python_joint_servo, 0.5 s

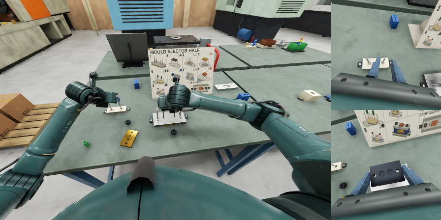R joints 62 32 -71 119 -151 95 74, 499 -93 978, 67 -1 -75, 0 -100 1, 86. L joints 38 30 -30 105 -148 78 21, 588 182 972, 68 -18 -71, -26 -97 0, 30. Torso joints 414. Base. Head -9 46. Camera 110 -12 1343, 69 -11 -71, -15 -99 0
right.servo_j([1.087, 0.559, -1.238, 2.078, -2.627, 1.655, 1.288])
right.gripper.move(0.086)
left.servo_j([0.655, 0.530, -0.522, 1.836, -2.590, 1.363, 0.368])
left.gripper.move(0.030)
torso.move(0.414)
base.move(0.000, 0.000, 0.000)
head.move(-0.154, 0.795)

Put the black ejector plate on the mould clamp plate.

right.servo_j([1.057, 0.569, -1.275, 2.064, -2.672, 1.609, 1.304])
right.gripper.move(0.076)
left.servo_j([0.656, 0.530, -0.521, 1.838, -2.589, 1.365, 0.368])
torso.move(0.413)
